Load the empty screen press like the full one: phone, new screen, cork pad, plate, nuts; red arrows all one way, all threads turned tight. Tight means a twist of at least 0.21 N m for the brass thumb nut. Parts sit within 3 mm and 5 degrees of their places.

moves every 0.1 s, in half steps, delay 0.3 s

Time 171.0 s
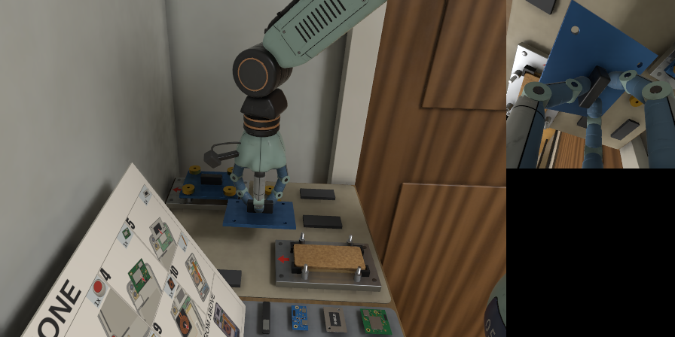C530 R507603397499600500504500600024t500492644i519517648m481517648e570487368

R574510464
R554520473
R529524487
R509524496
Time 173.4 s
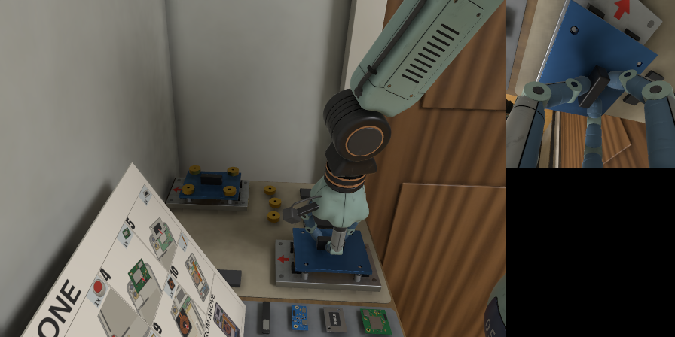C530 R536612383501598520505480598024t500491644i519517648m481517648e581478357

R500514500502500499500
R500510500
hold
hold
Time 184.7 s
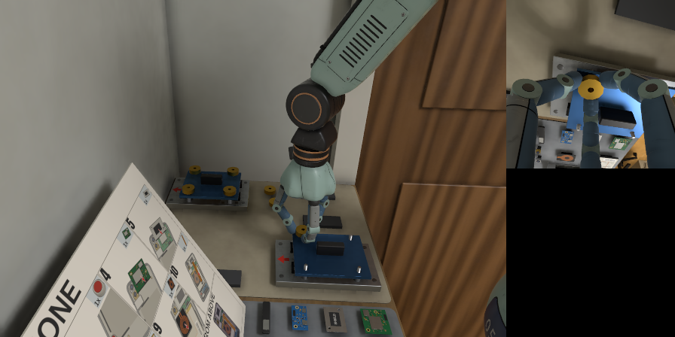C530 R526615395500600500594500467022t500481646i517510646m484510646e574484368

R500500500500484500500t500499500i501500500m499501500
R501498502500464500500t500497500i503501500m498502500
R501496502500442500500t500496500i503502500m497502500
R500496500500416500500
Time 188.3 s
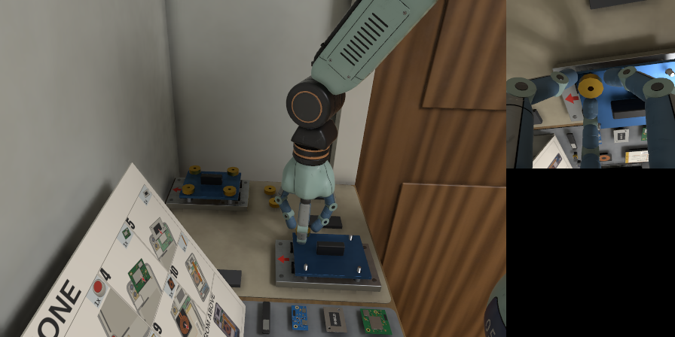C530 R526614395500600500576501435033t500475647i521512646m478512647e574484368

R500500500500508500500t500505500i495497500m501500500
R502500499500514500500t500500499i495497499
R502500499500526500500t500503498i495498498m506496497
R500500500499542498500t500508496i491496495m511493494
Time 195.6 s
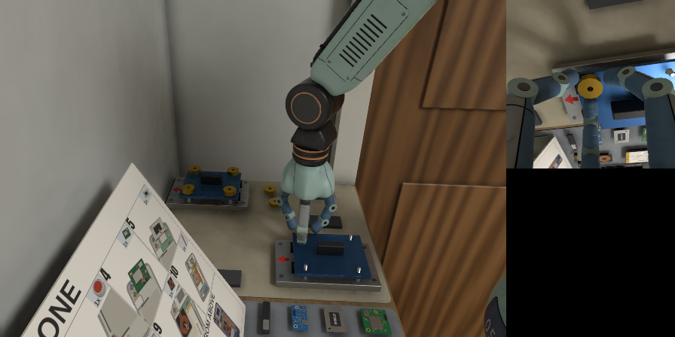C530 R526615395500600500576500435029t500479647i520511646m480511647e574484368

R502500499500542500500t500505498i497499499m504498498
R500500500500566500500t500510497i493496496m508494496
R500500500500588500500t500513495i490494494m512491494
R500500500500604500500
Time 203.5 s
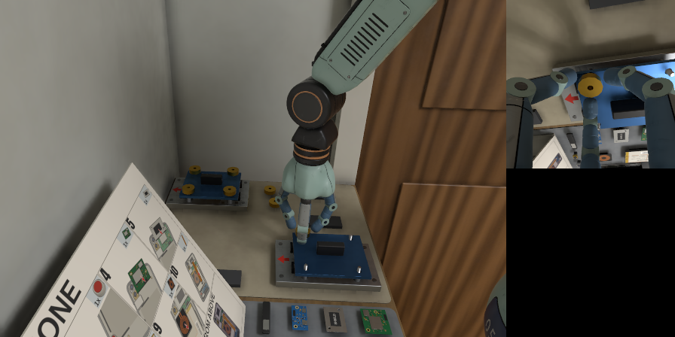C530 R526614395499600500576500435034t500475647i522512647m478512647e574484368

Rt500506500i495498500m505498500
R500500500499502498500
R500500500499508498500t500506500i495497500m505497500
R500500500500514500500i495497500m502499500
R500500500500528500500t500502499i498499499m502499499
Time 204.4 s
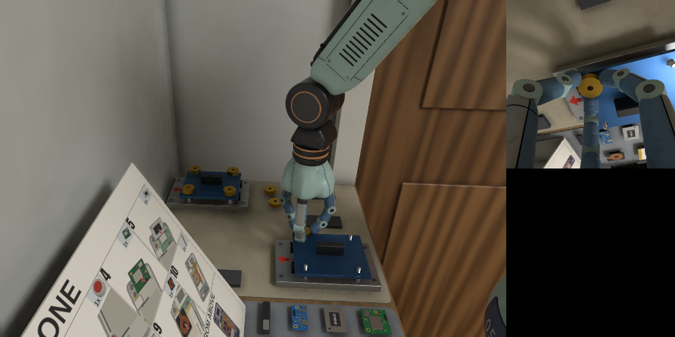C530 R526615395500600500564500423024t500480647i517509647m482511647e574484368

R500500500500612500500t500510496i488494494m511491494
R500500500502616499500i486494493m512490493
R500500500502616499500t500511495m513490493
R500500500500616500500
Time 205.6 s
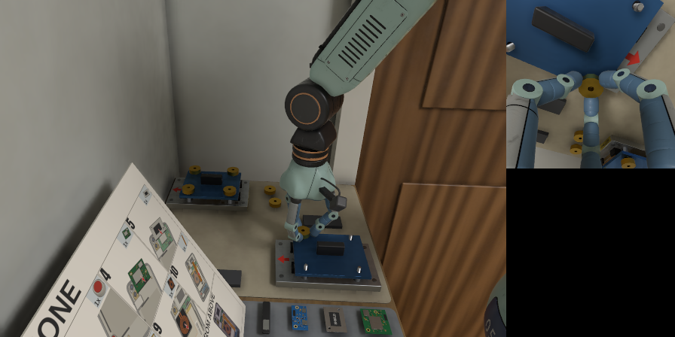C530 R526615395501600500402501519022t500482646i517509646m484510646e574484369

R500500500502616499500
R500500500502614499500
R501500502502616499500
R503500501502616499500
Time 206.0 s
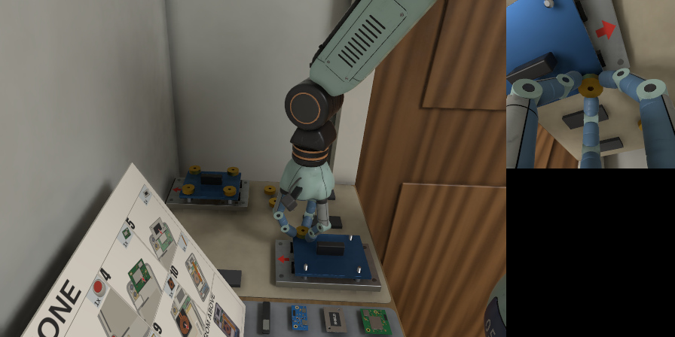C530 R526615395500600500453500588022t500481646i517509646m484510646e574485369

R503500501502618499500
R502500499502616499500
R502500499502616499500
R502500499500618500500
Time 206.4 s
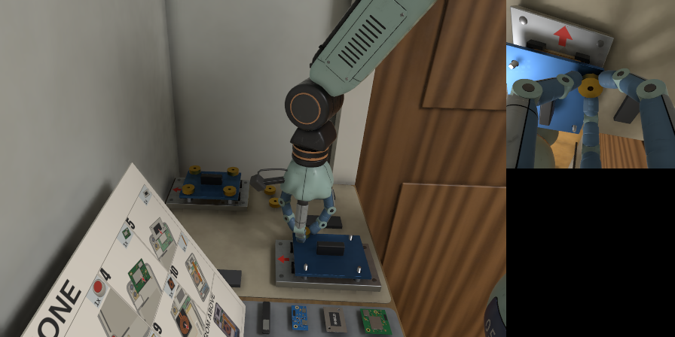C530 R526615395500600500538500592022t500481646i517509646m484510646e574484369

R500500500500616500500i485495493m512490493
R500500500502616499500
R502500499502606499500
R502500499502568499500
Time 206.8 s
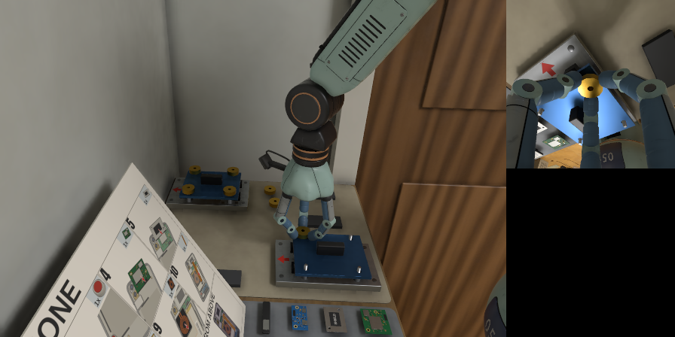C530 R526615395500600499596500529022t500481646i516509646m484510646e574484369

hold
R500500500500504500500
hold
hold
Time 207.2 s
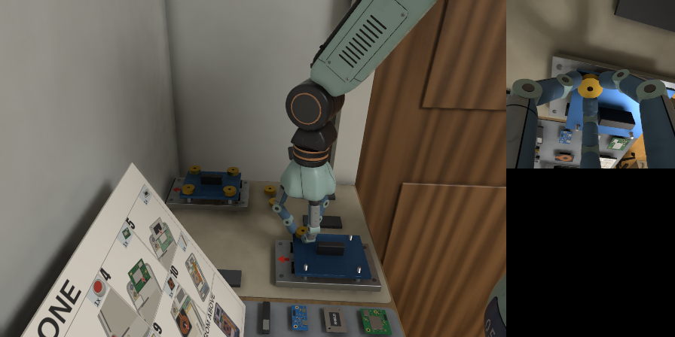C530 R526615395500600500594500467022t500481646i516509646m483509646e574484369

R500500500500494500500t500509496i490495495m510493495
R500498500500484500500t500503499i496498499m503498499
R500496500500464500500t500499500i501500500m499501500
R500496500500444500500t500497500i503501500m498502500
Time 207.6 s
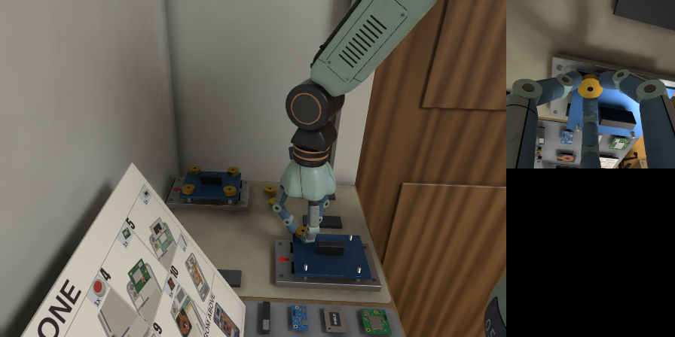C530 R526615395500600500594500467022t500481646i516510646m483509646e574484369

R499494498498424501500t500496500i504502500m497502500
R500494500497410499500
R500498500500406500500m499501500
R502500499500404500500t500499500i502501500m500501500
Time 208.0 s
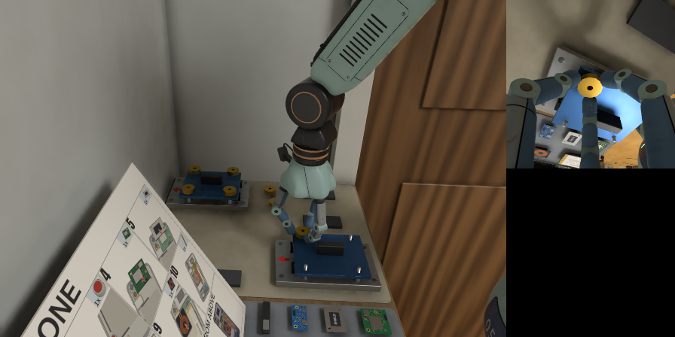C530 R526614395500600500600500500027t500478647i518511646m480510647e574484368

R502500499498404501500m500501500
R500500500498404501500t500499500
R500502500498402501500i501500500
R500504500498404501500
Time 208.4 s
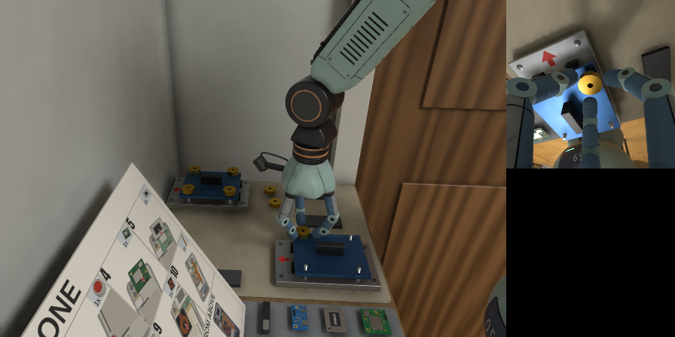C530 R526614395500600500576500566032t500476647i520512647m479512647e574484368

R500506500500406500500
R500506500500410500500
R500504500498444501500
hold
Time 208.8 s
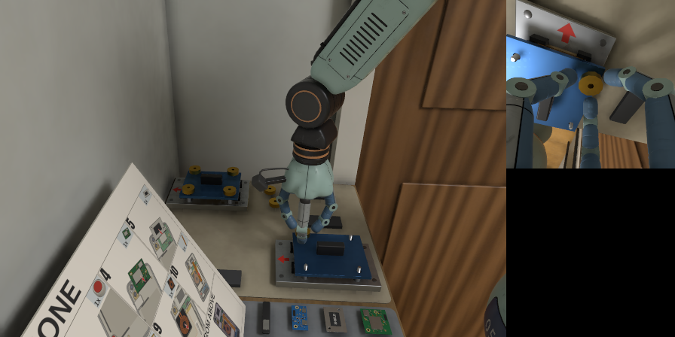C530 R526614395500600500511500599034t500475647i521513647m479512647e574484368

R500500500500498500500
hold
Rt500506500i496497500m505497500
R498500501500502500500
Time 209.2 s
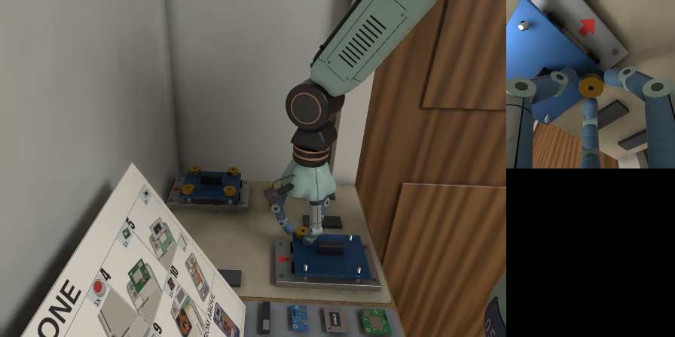C530 R526615395500600499478501597034t500475647i522513647m479512647e574484369

R498500501500504500500t500506500i496497500m505497500
R500500500500508500500t500501500i495498500m505497500
R500500500500514500500t500502499i499500499m502499499
R498500501502526499500t500506497i494497497m507496496
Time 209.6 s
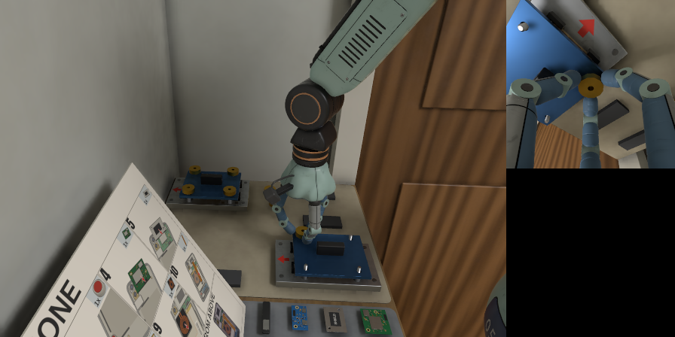C530 R526615395500600500478500598025t500480647i519510647m482510647e574485369

R498500501502542499500t500511495i489494494m512493493
R498500501501566502500t500513495i486492493m514491492
R498498501501588502500t500512495
R498498501502604499500i487493494
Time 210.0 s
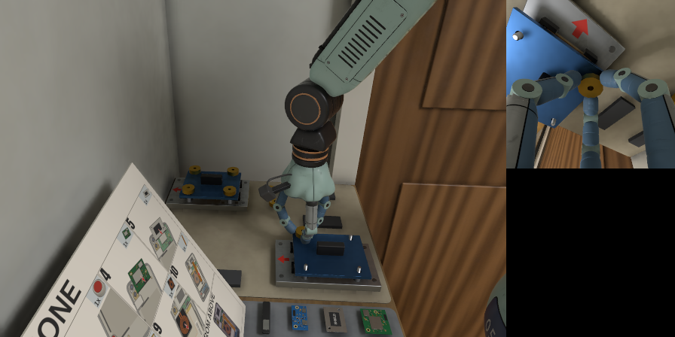C530 R526615395501600500494500600023t500480647i518510646m484510647e573485369

R498498501502612499500
R500498500502614499500
R501498502502608499500
R501498502500566500500
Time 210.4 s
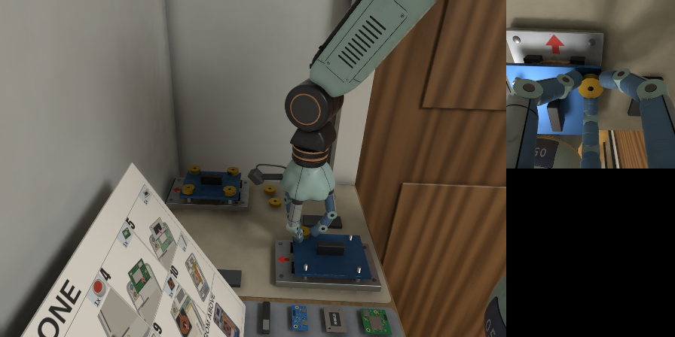C530 R525615395500600500567500574022t500481647i517509646m484510647e573485368

R500498500501524502500
hold
R501498502500500500500
Rt500509496i490495495m510493494
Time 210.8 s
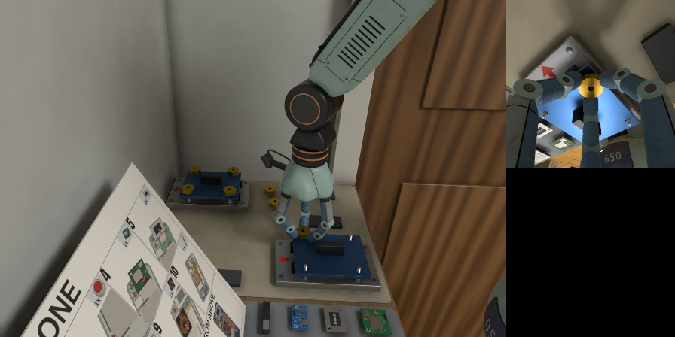C530 R526615395500600500595500531022t500481647i517509646m484510647e573485369

R500498500500494500500t500503499i497498499m504497499
R500498500500484500500t500499500i501501500m499501500
R500496500500464500500t500497500i503501500m498502500
R500494500500444500500t500495500i505502500m496503500
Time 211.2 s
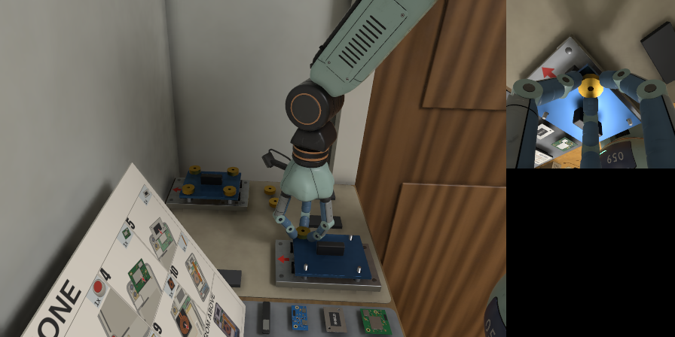C530 R525615395500600500595500531022t500481647i517510646m483510647e574484369

R500494500500418500500t500495500m496503500
R500496500499400498500t500497500i502501500
R500498500497394499500m499500500
R500500500498390501500
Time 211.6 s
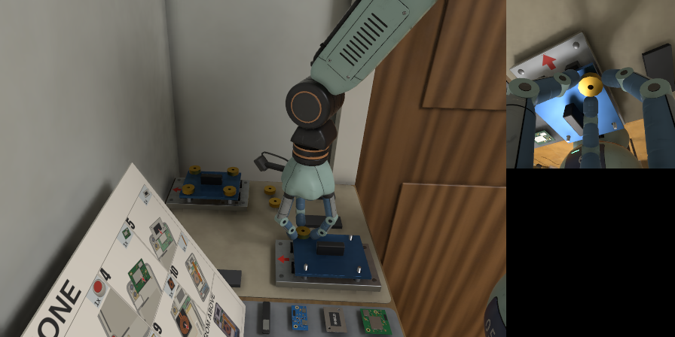C530 R525614395500600500579500561031t500477647i520512647m480512647e574484368

R501500502498390501500
R500500500500390500500
R500500500500392500500
R500500500498390501500
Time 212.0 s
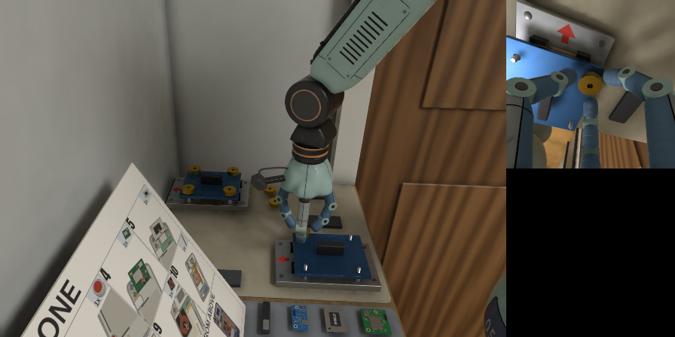C530 R525614395500600500509500600034t500475647i521512647m478513647e574484368

R500500500497392499500
R500500500500390500500
R500504500500390500500
R502506499500390500500
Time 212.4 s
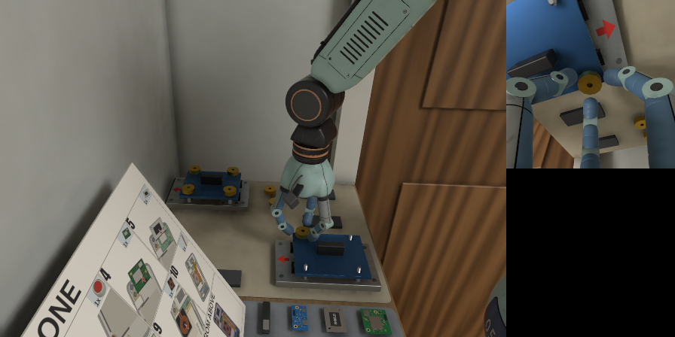C530 R525614395500600500433500574034t500475647i521512647m478513647e574484368

R500508500498390501500
R500508500497398499500
R500504500500436500500
hold
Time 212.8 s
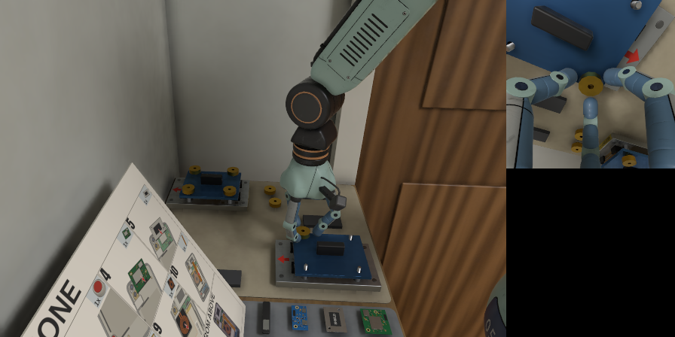C530 R526615395500600500400500500034t500475647i521512647m478513647e574484368

hold
R500500500500500500500
hold
hold
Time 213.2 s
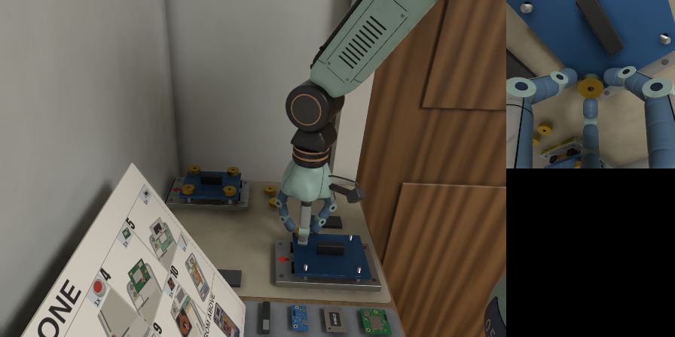C530 R526615395500600500407500462034t500475647i521512647m478513647e574485369

Rt500506500i495498500m506497500
hold
Rt500506500i495497500m506497500
Ri495497500m506497500
Rt500506497i493496497m508495496
Rt500516492i481489489m520488488
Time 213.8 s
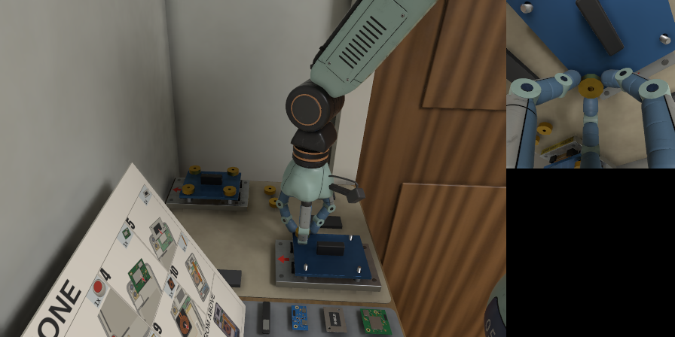C530 R526615395500600500408500462025t500480647i518511647m482510647e573485369

Rt500525486i471483478m530483477
Rt500526485i469482476m532482475
R500498500500502500500
R500498500500516500500m531482476
R500498500500532500500
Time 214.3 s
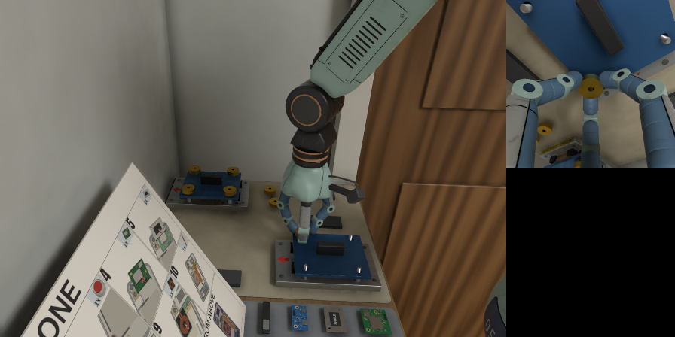C530 R525616395500600500408500462021t500482646i516510646m485509647e573485369

R500498500500550500500
R500498500500566500500
R500498500502584499500
R500498500502598499500
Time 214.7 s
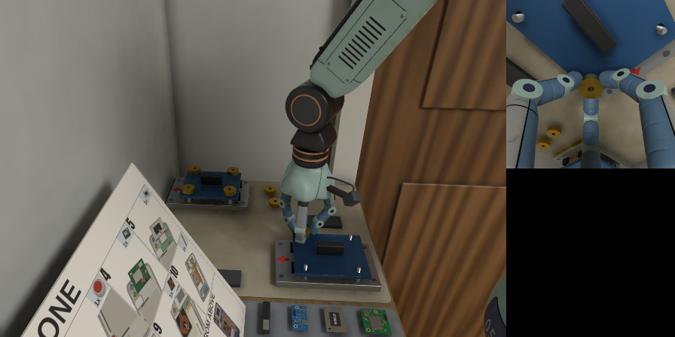C530 R526616395500600500402500478020t500482646i516509646m485509647e573485369

R499498498500602500500
R499498498500602500500
R499500498500594500500i468485477m529479476
R499500498500580500500i467487477m527478477
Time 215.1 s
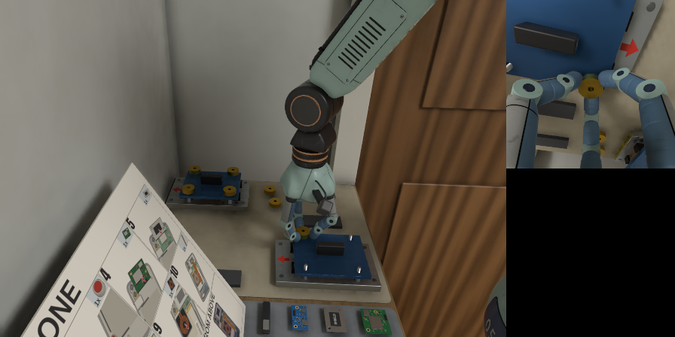C530 R526616395500600500410500543020t500482646i517508646m486510646e573485369

R497498499502568499500
R497498499502558499500i465490477m525475477
R500498500500548500500
R500498500500542500500t500523487i469497482m521471479
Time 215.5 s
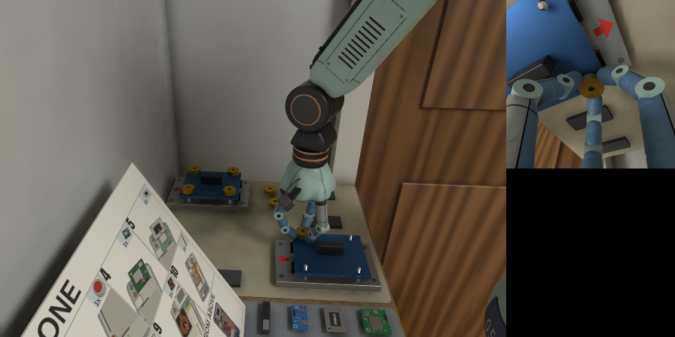C530 R526616395500600500455501589021t500482646i518505646m488513646e573485369

R500498500500536500500t500525485i466497479m522468476
R503498501500532500500i465498479m521466476
R503498501501530502500t501525485i465499480m521465476
R502498499503526501500i465500480
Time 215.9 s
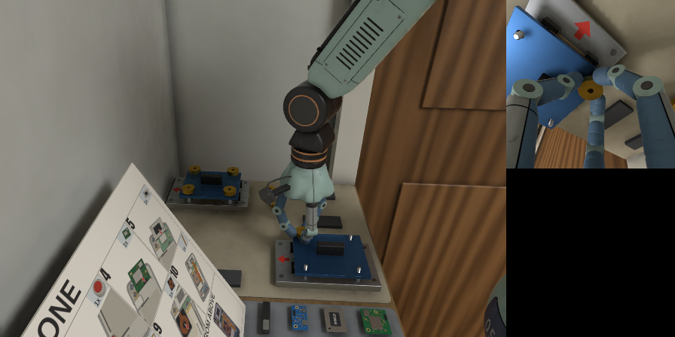C530 R525616395501600500489500599020t500482646i517502645m489516646e573485369

R502498499502524499500t501525485i465501480m520464475
R503498501500522500500
R503498501500522500500t501525485i464503480m519462474
R502498499500520500500t501525485i464504480m519462474
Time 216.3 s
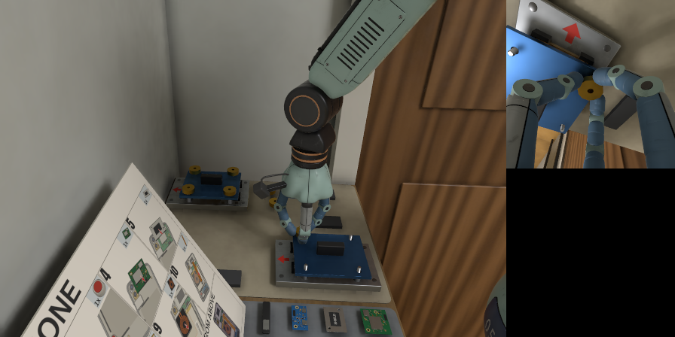C530 R525616395500600500509500600020t500482646i517502645m489516646e573485369

R502498499500518500500t501525485m519461474
R504498500500518500500t501525485i465503481
R504498499500518500500t501526485i470495481
R497498499501518502500t501527484i492476489m522473478
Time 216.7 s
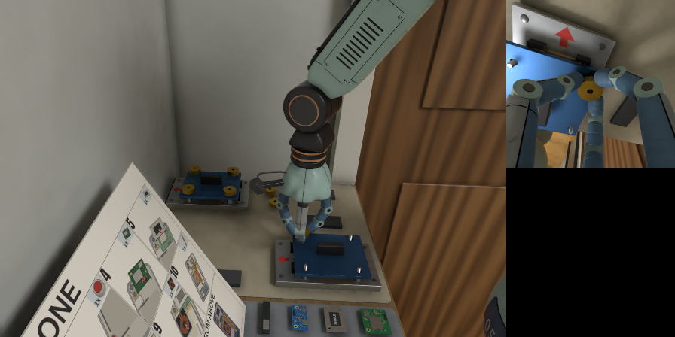C530 R525616395500600500523500597020t500482646i516505645m487515646e573485369

R498500507500516500500t500524487i504485501m524505490
R499498509500514500500
R498498507500514500500t500524486i498490497m525503488
R499500509503514501500t500527485i493488493m528500485
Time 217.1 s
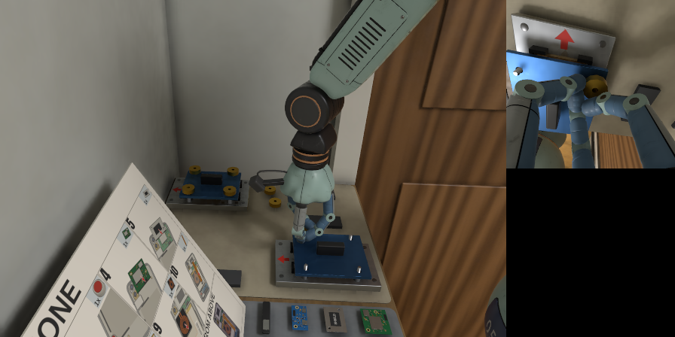C530 R526616394500600500536500593013t500486644i488504631m490487637e573485368

R500500511503512501500t500528485i491487492m529499484
R498500511500512500500t500528484i491487491m529499482
R498502511500512500500i491487490
R500502513503512501500t500528481i491487489
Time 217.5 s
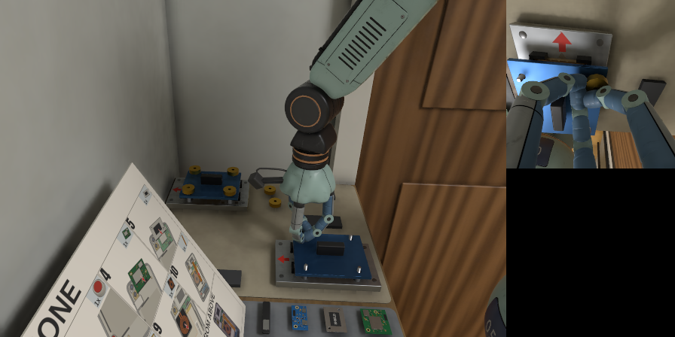C530 R526615393501600500547500588008t500487647i491503636m492489641e573484368

R500502513503510501500
R499502513500510500500
R499502513500510500500
R499502513503510501500
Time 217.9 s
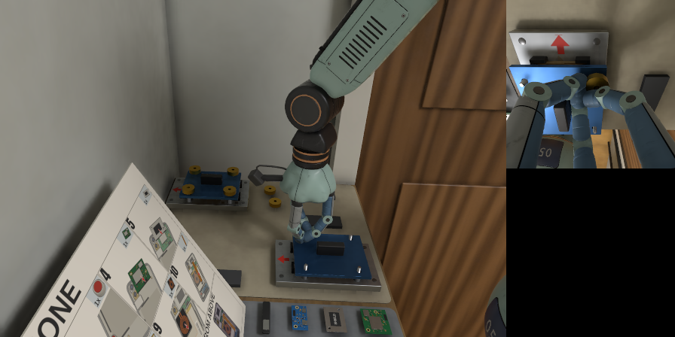C530 R526615393500600500554500584008t500487648i491502636m492489641e573484368

hold
hold
R499494513t500528482i491488489m529497480
R499488513t500519487i499493496m521501487
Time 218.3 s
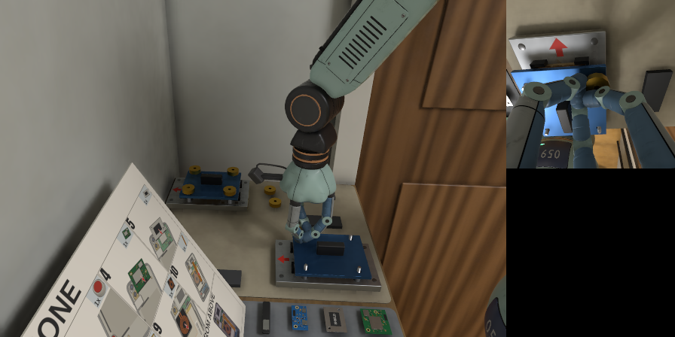C530 R526615393500600499560500580008t500488647i491502636m492489641e573484368

R499482513t500501496i516503506m503511499
R500480513500500500500t500489499i529511510m488520505
R504490505t500486501i528510509m485520506
R500496500m488516505
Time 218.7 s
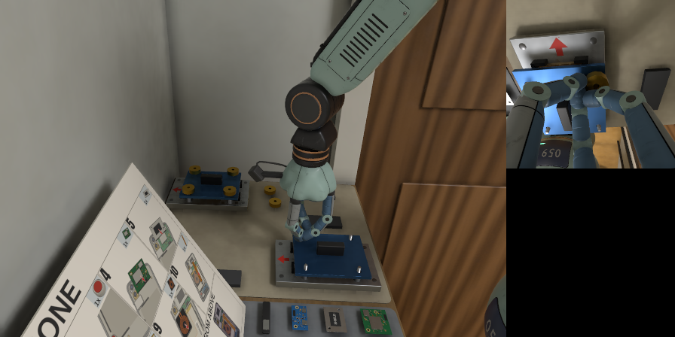C530 R525614394500600500560500580008t500486647i492503636m491489641e574484368

hold
hold
hold
hold
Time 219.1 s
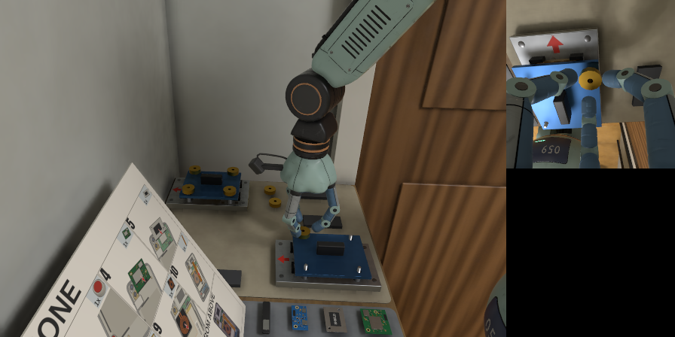C530 R526611395500600500560500580033t500475647i520512646m479511647e576483368

R499502498500494500500t500501500i500499500
R499506498500486500500
R500514500500466500500
R500520500501448502500
R500518500501454502500
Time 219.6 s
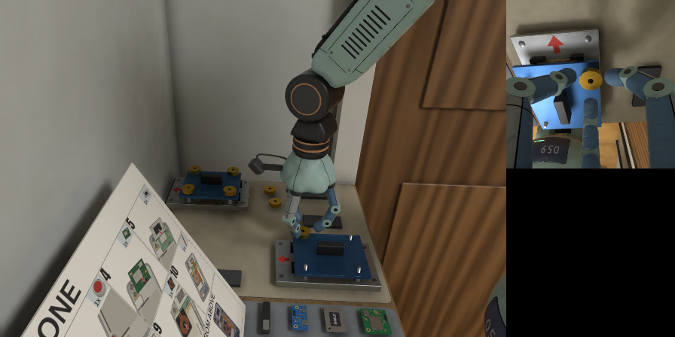C530 R525612395500600500559500581035t500474647i522513647m478513647e575483368

R500510500500472500500
R500504500500486500500
hold
hold
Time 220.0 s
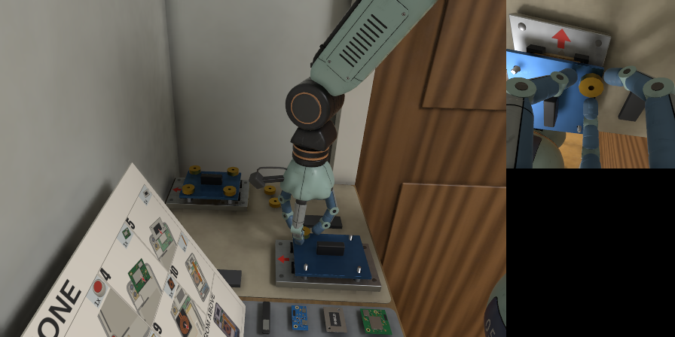C530 R525615395500600500532500595034t500475647i522512647m478513647e574484368

R500500500500500500500t500505500i496498500m505497500
hold
Rt500506500i496498500m505497500
Rt500505500i496498500m505497500
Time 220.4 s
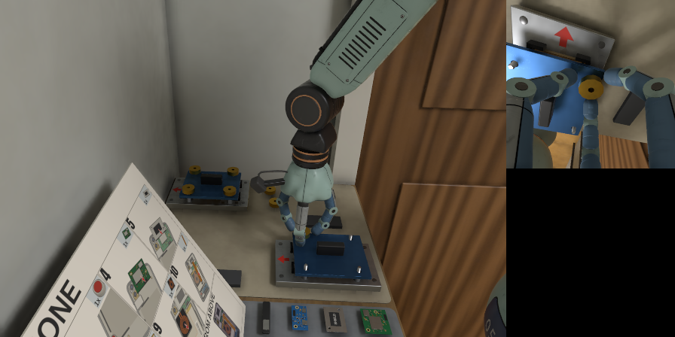C530 R525616395500600500526500597034t500475647i522512647m478513647e573485368

Rt500501500i496498500m501499500
Rt500506497i494497497m507496496
Rt500516492i482490489m519488488
Rt500524487i473484481m529483480
Rt500519490i478487486m524486485
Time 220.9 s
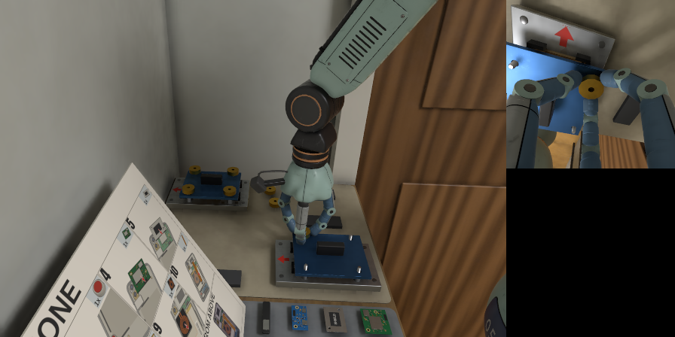C530 R525615395500600500526500597024t500481647i518510647m482511648e573485368

R500500500500506500500
R500500500500514500500
R500498500500516500500
R500498500500516500500
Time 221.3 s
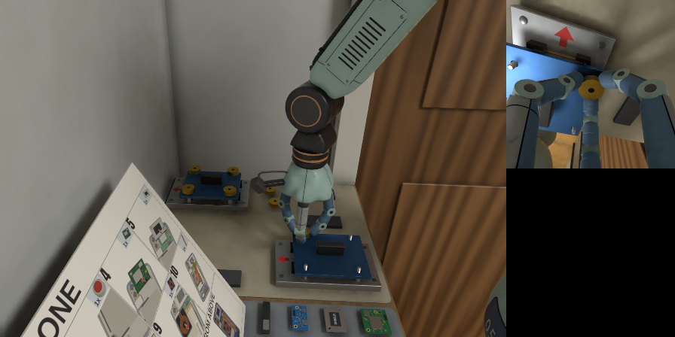C530 R525616395500600500526500596021t500483646i516509646m484510646e573485369

R500500500500516500500t500521489i474488484m525483483
R500500500500514500500t500523487i471487481m527480480
R499498503500514500500t500525485i468486478m529478477
R499498503500514500500i467486477m528478477
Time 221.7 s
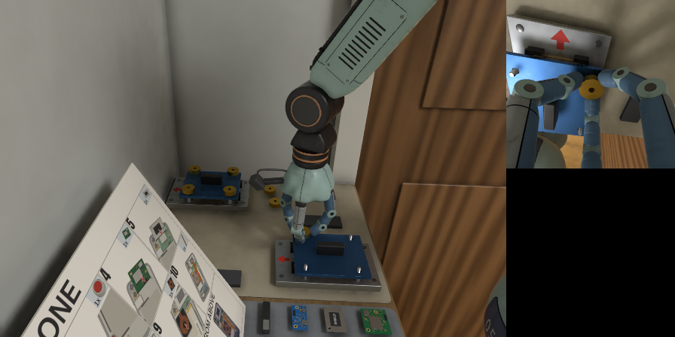C530 R526616395500600500537500593021t500483646i518508646m485511646e573485369

R498500501500514500500i467488478m527477478
R498498501500514500500i466488478
R499498503500514500500
R499500503500514500500i465490478m525475478
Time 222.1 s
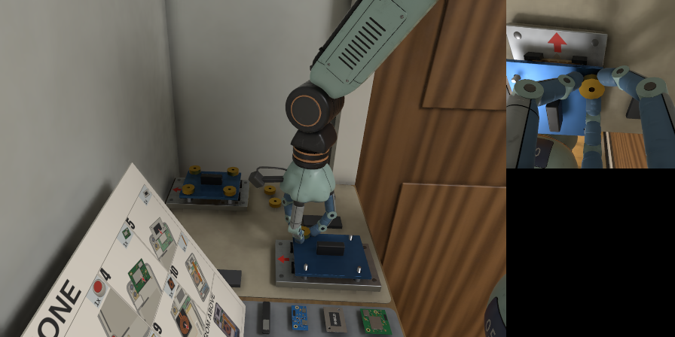C530 R526616395500600500547500589021t500483646i518506646m487512646e573485369

R501498502500512500500
R503498501500512500500i467492479m526473477
R502500499502512499500
R502500499502510499500i467493479m525471476
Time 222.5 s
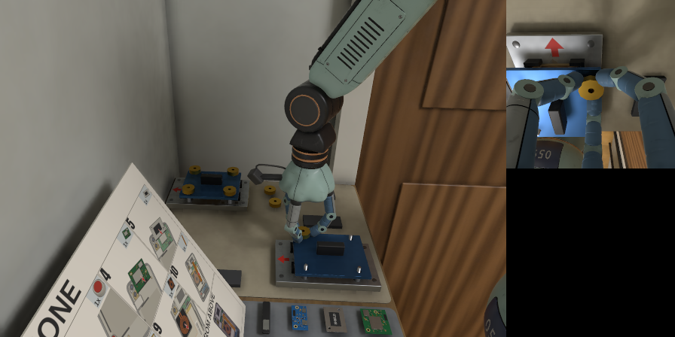C530 R525616395500600499555500584020t500483646i517505645m486513646e573485369

R502498499500506500500
Ri466495479m524470476
R502500499500502500500
Ri465496479m524469476
